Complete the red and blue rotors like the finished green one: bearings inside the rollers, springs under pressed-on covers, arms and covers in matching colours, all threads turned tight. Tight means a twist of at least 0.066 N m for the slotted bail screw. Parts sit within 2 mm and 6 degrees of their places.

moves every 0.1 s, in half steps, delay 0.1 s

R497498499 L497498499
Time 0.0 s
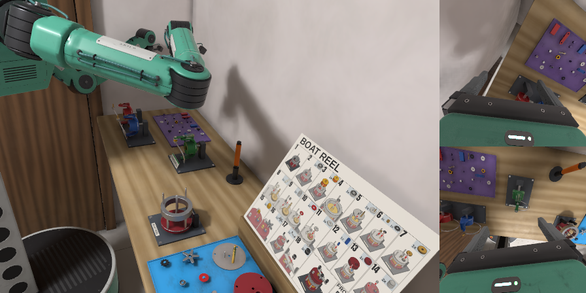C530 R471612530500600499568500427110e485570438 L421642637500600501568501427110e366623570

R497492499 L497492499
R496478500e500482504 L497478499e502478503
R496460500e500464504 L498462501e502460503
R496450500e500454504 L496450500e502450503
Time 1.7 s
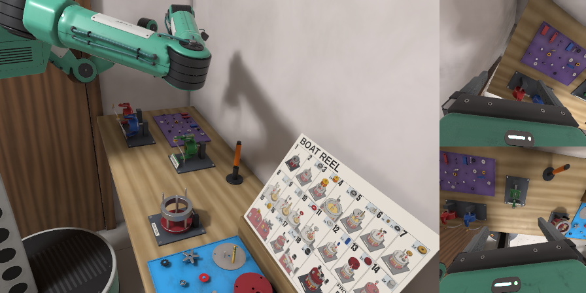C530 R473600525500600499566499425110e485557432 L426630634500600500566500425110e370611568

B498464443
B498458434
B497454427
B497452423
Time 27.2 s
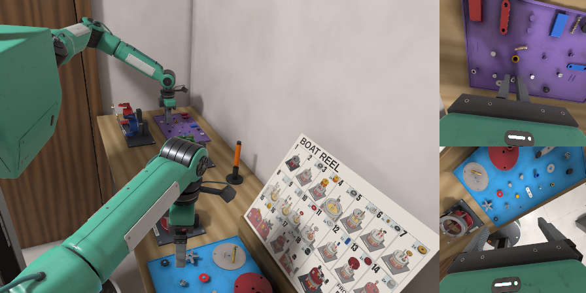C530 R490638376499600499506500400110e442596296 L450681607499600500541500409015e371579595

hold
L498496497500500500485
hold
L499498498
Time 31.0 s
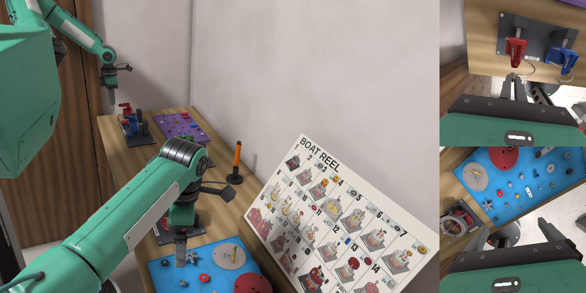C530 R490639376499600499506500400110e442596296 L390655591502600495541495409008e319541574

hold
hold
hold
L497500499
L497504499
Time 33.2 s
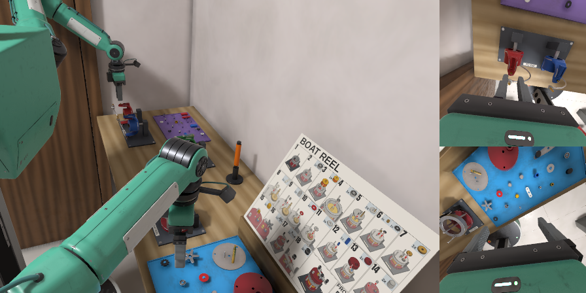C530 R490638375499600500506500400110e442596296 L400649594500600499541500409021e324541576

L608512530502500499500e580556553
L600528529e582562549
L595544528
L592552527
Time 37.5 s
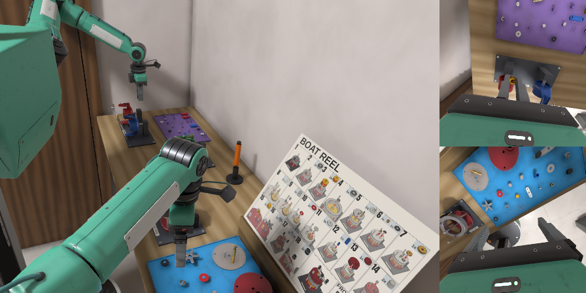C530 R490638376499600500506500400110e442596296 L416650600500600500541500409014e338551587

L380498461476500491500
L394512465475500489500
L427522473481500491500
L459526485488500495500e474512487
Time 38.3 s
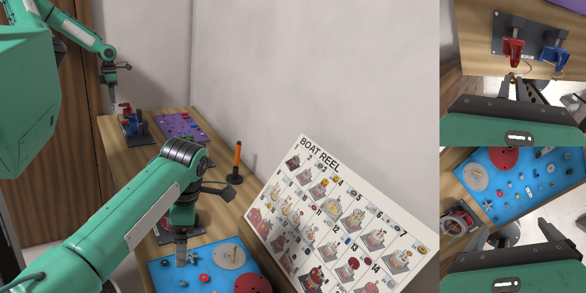C530 R490639376499600499506500400110e442596296 L390654591508598480540479411014e317544573

L497504499
L497510499
L499512498
L499508498
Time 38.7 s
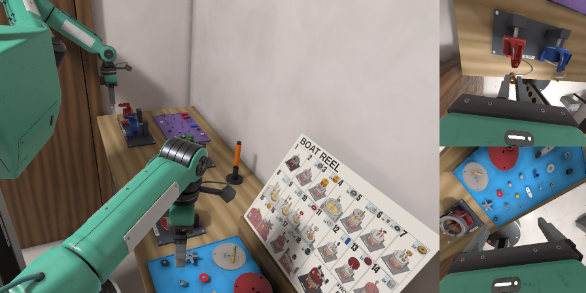C530 R490638376499600500506500400110e442596296 L390655591508598480540479411014e317544573

L498504497
L500500496
L500500496
L500500496503500501500
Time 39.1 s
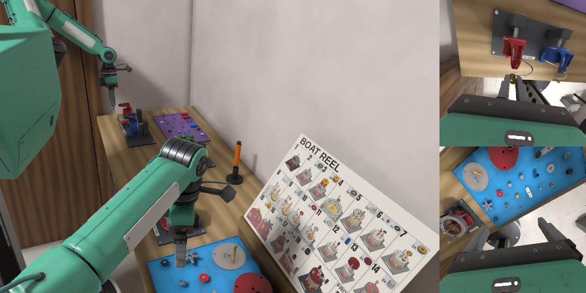C530 R490638376499600500506500400110e442596296 L390656591508598481540479411014e318545574

L498500497512500505500
L496498498519500509500
L497498499525500511500
L497498499525500511500
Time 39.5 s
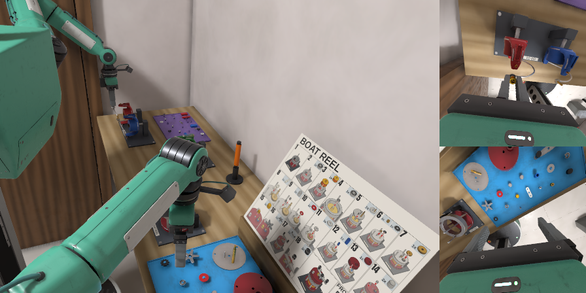C530 R490639376499600499506499400110e442596296 L390657591504599490541490409014e320542574

L497498499516500507500
hold
hold
L497500499
L497502499
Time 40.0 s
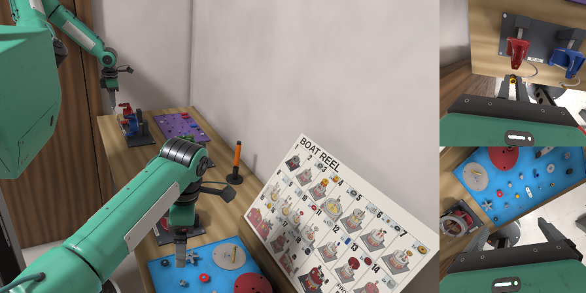C530 R490639376499600500506500400110e442596296 L390657591500600500541500409014e323539575

L497506499
L497506499
L497506499500500500510
L497504499500500500509
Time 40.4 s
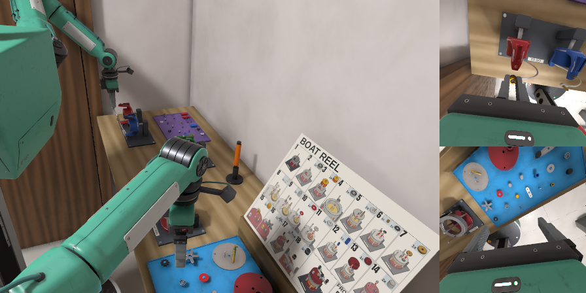C530 R490639376499600500506500400110e442596296 L390658591500600500541500409014e324539575

hold
hold
hold
hold
L498480497
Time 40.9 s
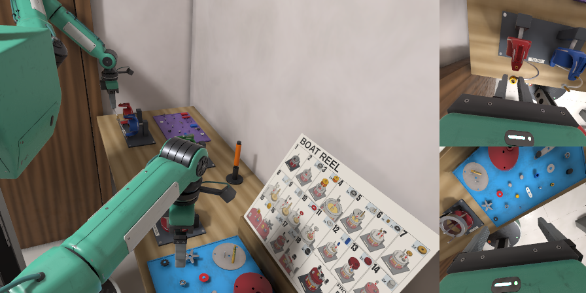C530 R490639376499600500506500400110e442596296 L390659591500600499541500409023e324539576

L501464497
L512456505e488496491
L529462511
L561472522
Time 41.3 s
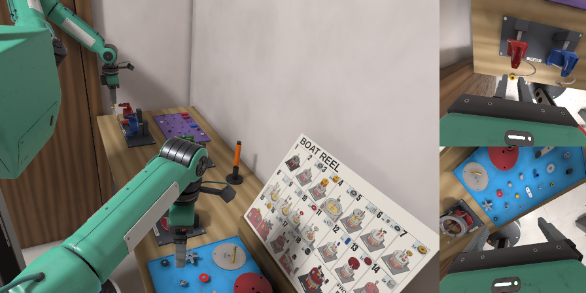C530 R490638376499600500506500400110e442596296 L392652591500600500541500409023e322538574

L586484533
L599496539
L601510538
L593530536
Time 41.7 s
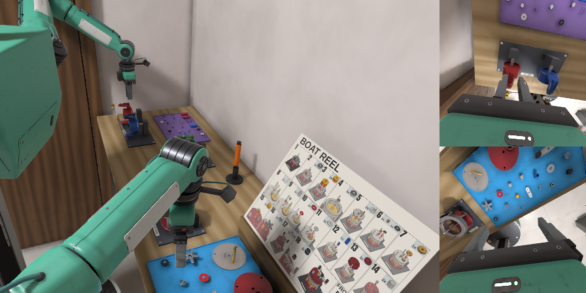C530 R490639376499600499506500400110e442596296 L410650599499600499541500409023e331544581

L586546533
L580562530
L574572528
L568580525
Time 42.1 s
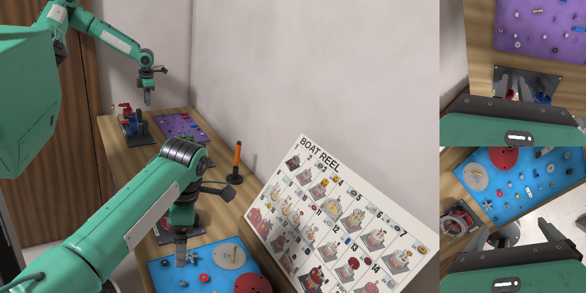C530 R490638376499600499506500400110e442596296 L428661606499600499541499409023e347557590

L561578522
L548566518
L533548513
L516524507
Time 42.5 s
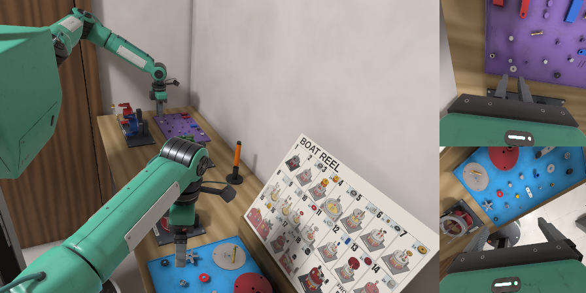C530 R490639376499600499506499400110e442596296 L440676610499600499541500409023e362570594

hold
L499498498
hold
hold
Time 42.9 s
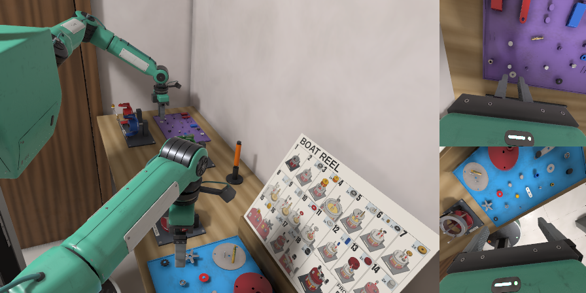C530 R490638376499600500506500400110e442596296 L442678611499600500541500409023e365573595

hold
L497510499
L497524499
L499528498
L499520498
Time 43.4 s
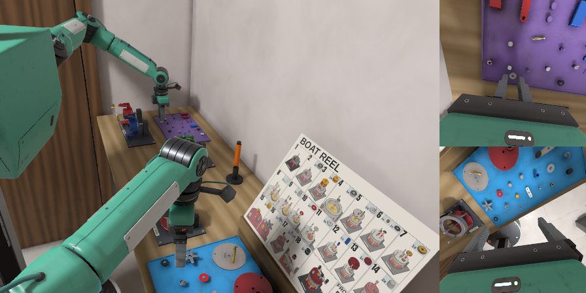C530 R490638376499600500506500400110e442596296 L442681611499600500541500409023e366574595

L497510499
L497502499
hold
L499498498500500500477
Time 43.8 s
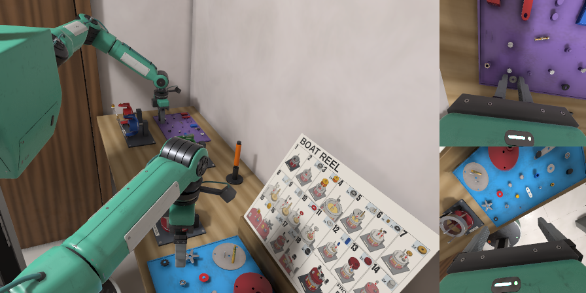C530 R490638376499600499506500400110e442596296 L442684611499600500541500409023e367575595

hold
hold
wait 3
L499482498
L498466497
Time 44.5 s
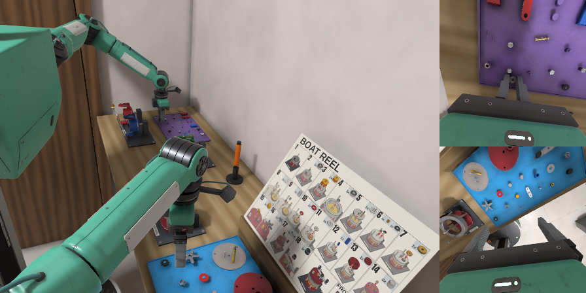C530 R490638376499600499506500400110e442596296 L442684611499600500541500409016e367576595

L495456496
L488452495
L471442489
L452428482e444452491
